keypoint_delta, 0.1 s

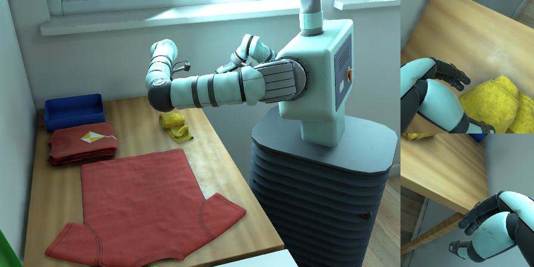R 92 691 1441, 0 100 0, -99 0 14, 19, tips 13 24 105, 18 56 105, 4 55 105. L -109 680 1275, 6 87 -50, 10 -50 -86, 64, tips 13 -1 104, 18 -78 105, 3 -78 105. Base. Camera 1536, 0 53 85, 100 0 0

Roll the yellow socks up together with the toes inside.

R500500501495501499504501498t500500500i500500500m500500500 L501510501498495495499501502t500500500i500500500m500500500 B500500500
